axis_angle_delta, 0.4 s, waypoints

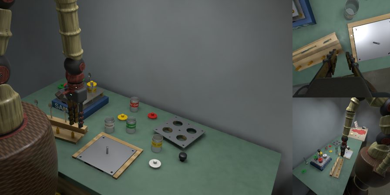R 395 62 110, 0 -1 -100, 0 -100 1, 33. Base. Camera -297 -838 896, 69 52 -50, 64 -77 8

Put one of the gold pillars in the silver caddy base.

position: -1.1 2.5 -3.1; rotation: 1.00 -0.04 0.06 0.4
base: 0.0 0.0 0.0
